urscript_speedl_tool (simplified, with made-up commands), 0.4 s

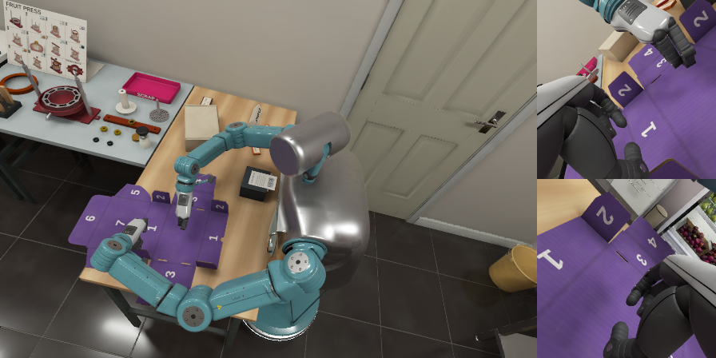R -145 1022 576, 0 100 -1, -9 -1 -100, 14, tips 17 27 106, 17 69 109, 6 44 74. L -273 983 477, 2 98 21, -8 21 -97, 13, tips 17 -27 106, 17 -67 107, 7 -44 74. Base. Camera 1070, 13 77 62, 99 -16 0

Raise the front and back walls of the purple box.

right: speedl(in_tool([0.087, -0.058, -0.116, 0.00, 0.00, 0.00]), a=5)
right: rq_move(219)
right: set_thumb([0.000, 0.000, 0.000])
right: set_index([0.000, 0.000, 0.000])
right: set_middle([0.000, 0.000, 0.000])
left: speedl(in_tool([0.001, 0.001, -0.001, 0.00, 0.00, 0.00]), a=5)
left: rq_move(220)
left: set_thumb([0.000, 0.000, 0.000])
left: set_index([0.000, 0.000, 0.000])
left: set_middle([0.000, 0.000, 0.000])
set_base([0.000, 0.000, 0.000])
